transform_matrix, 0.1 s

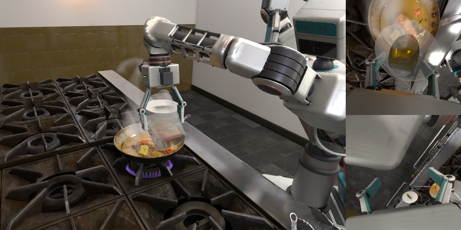R 338 54 327, 0 0 -100, 0 100 0, 144. L 649 399 120, -11 12 -99, -74 -67 0, 110. Camera 459 1070 465, 21 -89 -41, -97 -24 3
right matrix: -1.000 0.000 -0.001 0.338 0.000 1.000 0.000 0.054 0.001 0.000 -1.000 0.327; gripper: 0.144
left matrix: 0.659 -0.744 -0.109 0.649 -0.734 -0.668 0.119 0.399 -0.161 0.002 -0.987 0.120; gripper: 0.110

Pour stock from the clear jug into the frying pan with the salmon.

left matrix: 0.656 -0.744 -0.129 0.650 -0.729 -0.668 0.148 0.396 -0.196 -0.003 -0.981 0.120; gripper: 0.100
